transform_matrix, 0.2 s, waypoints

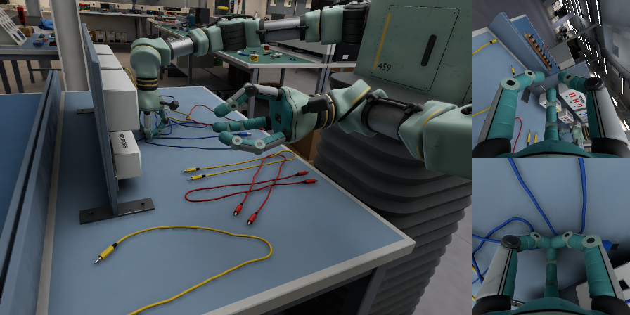R 601 -406 1, 0 0 -100, 98 21 0, 0, tips 0 -7 134, 7 4 134, -8 5 134. L 568 68 215, 99 -13 -10, 10 -1 99, 26, tips 0 21 147, 18 -11 147, -19 -11 147. Base. Camera 749 468 384, -41 -79 -46, -90 42 8
right matrix: -0.212 0.977 0.001 0.601 0.977 0.212 0.002 -0.406 0.002 0.002 -1.000 0.001; gripper: 0.000; thumb: 0.000 -0.007 0.134; index: 0.007 0.004 0.134; middle: -0.008 0.005 0.134
left matrix: 0.135 0.102 0.986 0.568 0.991 -0.015 -0.134 0.068 0.001 0.995 -0.103 0.215; gripper: 0.026; thumb: 0.000 0.021 0.147; index: 0.018 -0.011 0.147; middle: -0.019 -0.011 0.147
base: 0.000 0.000 0.000

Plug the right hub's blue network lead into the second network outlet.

right matrix: -0.187 0.982 0.000 0.601 0.982 0.187 0.003 -0.406 0.003 0.001 -1.000 0.007; thumb: 0.000 0.004 0.126; index: -0.006 -0.003 0.123; middle: 0.006 -0.004 0.122
left matrix: 0.135 0.103 0.986 0.568 0.991 -0.013 -0.134 0.068 -0.001 0.995 -0.104 0.215; gripper: 0.027
